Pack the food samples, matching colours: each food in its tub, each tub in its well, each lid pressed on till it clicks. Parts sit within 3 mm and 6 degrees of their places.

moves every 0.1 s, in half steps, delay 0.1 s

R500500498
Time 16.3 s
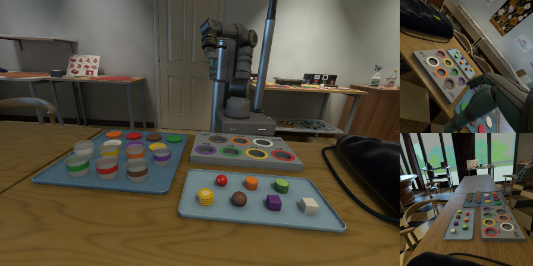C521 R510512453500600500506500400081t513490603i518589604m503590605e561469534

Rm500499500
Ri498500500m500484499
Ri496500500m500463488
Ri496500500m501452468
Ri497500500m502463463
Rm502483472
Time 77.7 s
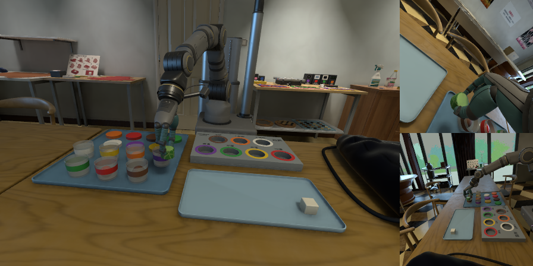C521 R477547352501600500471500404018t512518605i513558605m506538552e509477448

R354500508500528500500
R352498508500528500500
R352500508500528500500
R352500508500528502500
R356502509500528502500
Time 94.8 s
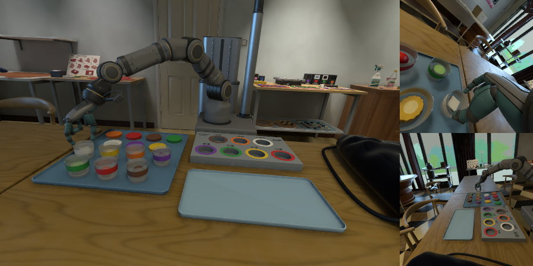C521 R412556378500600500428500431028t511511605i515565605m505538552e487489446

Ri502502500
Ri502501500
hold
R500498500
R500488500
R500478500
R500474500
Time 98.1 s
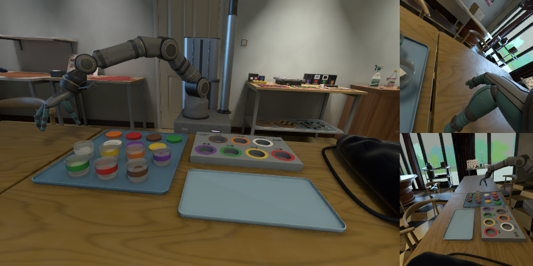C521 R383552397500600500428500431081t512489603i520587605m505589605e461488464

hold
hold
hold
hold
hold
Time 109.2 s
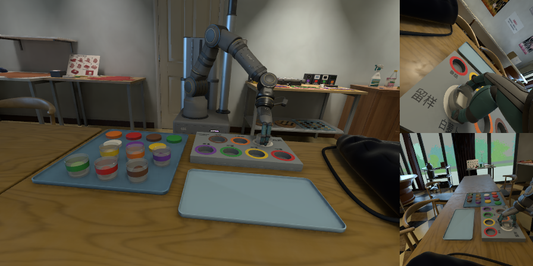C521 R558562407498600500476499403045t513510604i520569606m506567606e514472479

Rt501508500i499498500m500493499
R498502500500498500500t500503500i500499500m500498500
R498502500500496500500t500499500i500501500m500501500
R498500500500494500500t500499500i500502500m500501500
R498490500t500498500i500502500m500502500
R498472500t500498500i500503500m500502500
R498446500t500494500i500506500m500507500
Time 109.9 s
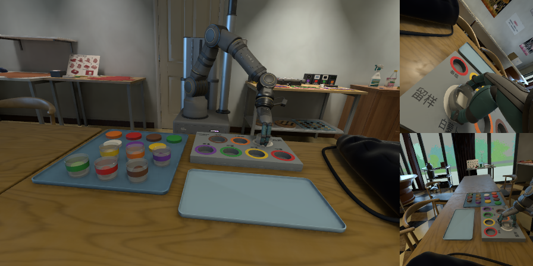C521 R557562407498600500478499403049t513509605i520571606m506569606e514472479

R492426497t500490500i500511500m500512500
R462434483t500490500i500509500
R424456468i500505500
R392478454m500502499
R375490449
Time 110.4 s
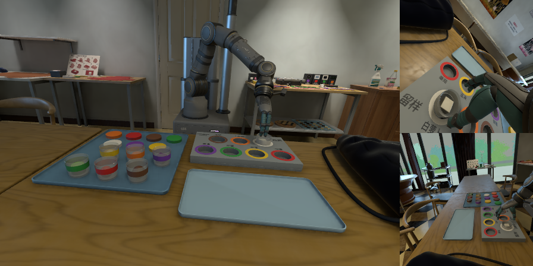C521 R553551406498600499478499402071t513498605i520582606m506581606e509469483

R370496446500498498500
R368498446
R366500443
R366498443
R366500443
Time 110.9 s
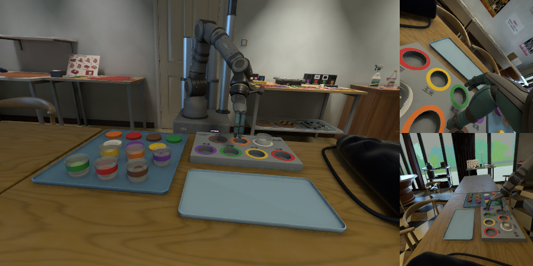C521 R529550396499600500479500402072t513497605i520582606m506581605e502467485

R366500445500498500500
R366500445
R366498443
R366498443
R368500444
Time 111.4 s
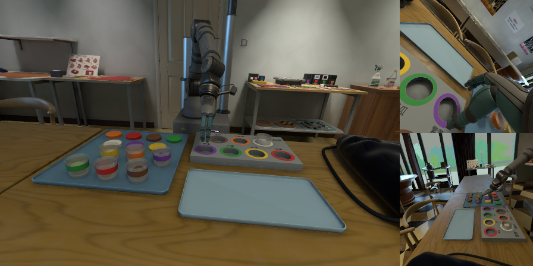C521 R503550385499600500480500402072t513497605i520582606m506581605e496468481

R371502446500498498500
R379504450
R398512459
R421520467
R449524481
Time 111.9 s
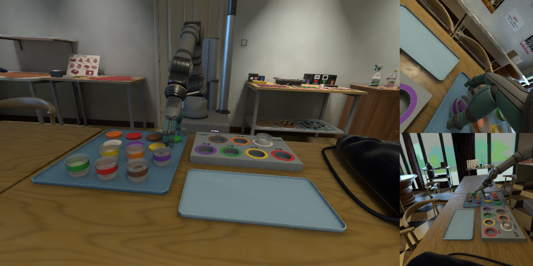C521 R479551376500600501481501402072t513497605i520582606m506581605e488472473

R470522488
hold
R494508497
hold
hold
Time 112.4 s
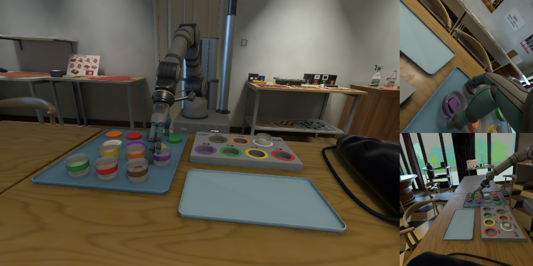C521 R472554373500600500481500402072t513497605i520582606m506581605e484474469

hold
hold
R500510500t500505500i500496499m500494500
R500522500t500511500i500491499m500488500
R498536500t500511500i500490500m500488500
R498544500t500511500i500489500m500493500
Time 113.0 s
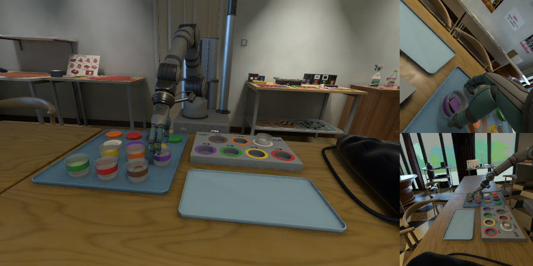C521 R472556373500600500481500402063t513501605i520577605m506576605e484474469

R498540498498500500500t500504500i500495500m500495500
R500530498t500498500i500496500m499500500
R500518500t500501500i500500499m500499500
Rt500507500i500498500m500498500
Rt501511499i500496500m500495499
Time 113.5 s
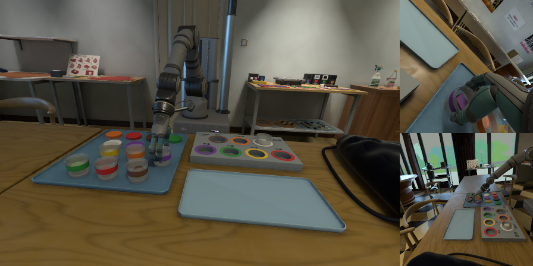C521 R472563373500600500481500402049t513507605i520568605m505569605e484476466

hold
Rt501511499i499493500m500493499
hold
hold
Rt500511499
Ri500494499
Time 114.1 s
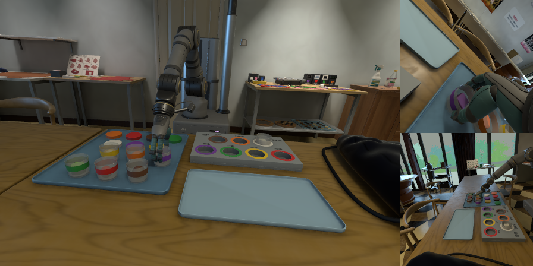C521 R472563373500600500481500402045t513510605i520567606m505567605e484476466

R500498500
R500492500
R502480500
R511462504500496500500
R526446511500492500500
R553442524500484500500
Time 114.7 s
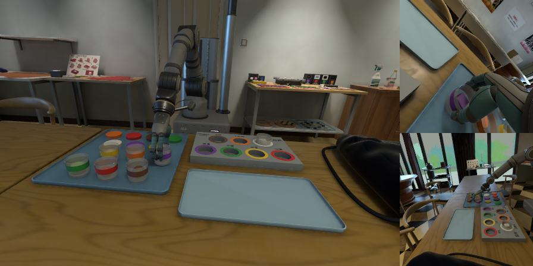C521 R472561373500600500481500402045t513510605i520567605m505567605e484475467

R577450536500478500500
R597464546500472500500
R607480550502470500500
R609492550502470500500
R603498547500470500500
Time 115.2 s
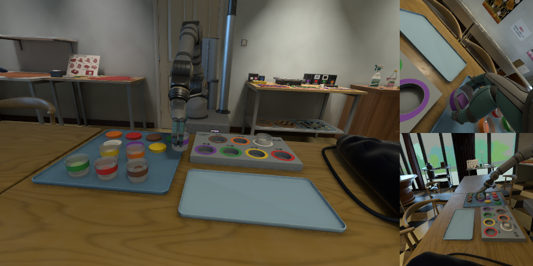C521 R487552379500600499495499400045t513510605i520567605m505567605e488470476

R588508540500474500500
R569516533500480500500
R545520520
R526518511500492498500
R511512504
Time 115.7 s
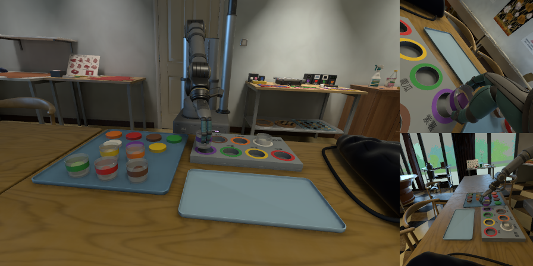C521 R503554387499600500511500401045t513510605i520567605m505567605e491468480

hold
hold
hold
R498500500
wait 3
R498500500
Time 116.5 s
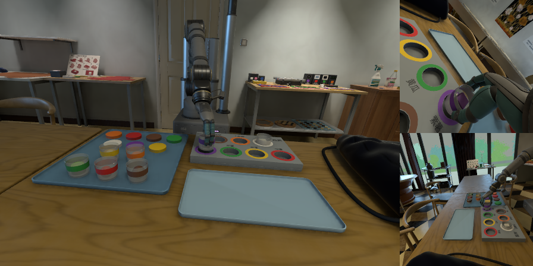C521 R505555387500600500513500401045t513510605i520567605m505567605e490468480

R496500499
hold
hold
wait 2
R498504500500492500500
R498512500500484502500
